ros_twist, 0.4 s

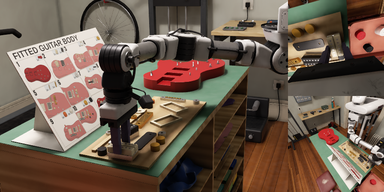R 524 591 918, 1 0 -100, -5 100 0, 37. Base. Camera 70 1304 1335, 45 -83 -32, -89 -46 -5

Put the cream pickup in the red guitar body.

twist: {linear: {x: 0.020, y: -0.094, z: 0.116}, angular: {x: 0.00, y: 0.00, z: -0.02}}
gripper: {position: 0.028}
cmd_vel: {linear: {x: 0.000, y: 0.000}, angular: {z: 0.000}}
